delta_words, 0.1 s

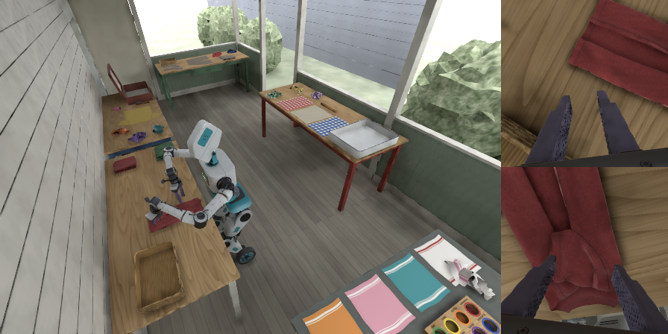R -616 1404 1333, 14 98 -12, -1 12 99, 75. L -720 1336 1058, -30 94 18, 49 -1 87, 35. Base. Camera 1506, -3 64 77, 100 5 0

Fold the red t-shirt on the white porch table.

R left 30 up 12 away 1 tipnear 2 cw 7 tipright 2 close 4 L left 1 down 4 away 6 cw 5
